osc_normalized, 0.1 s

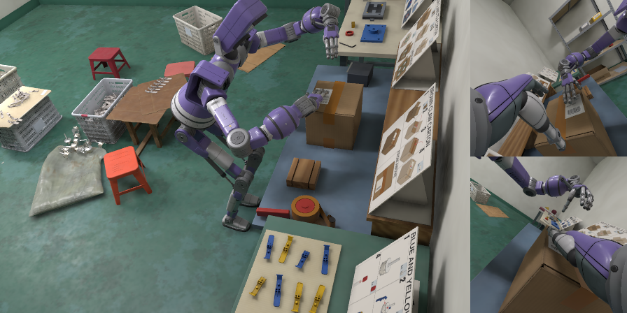R 498 -59 171, 3 34 -94, 8 94 34, 29, tips 55 104 74, 27 143 97, 4 153 102, -18 144 98. L 517 169 318, 12 -46 -88, -23 85 -47, 96, tips 15 12 123, 21 -106 124, 4 -106 125, -12 -107 122. Base. Camera 856 -1526 1326, -35 65 -67, 93 35 -14

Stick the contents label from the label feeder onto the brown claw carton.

[-0.001, 0.018, -0.032, 0.000, 0.000, 0.000, 0.39, 0.000, 0.000, 0.000, 0.000, 0.000, 0.000, 0.000, 0.000, 0.000, 0.000, 0.000, 0.000, 0.000, 0.000, 0.000, 0.000, 0.000, 0.000, -1.00, 0.000, 0.000, 0.000, 0.000, 0.000, 0.000, 0.000, 0.000, 0.000, 0.000, 0.000, 0.000, 0.000, 0.000, 0.000]
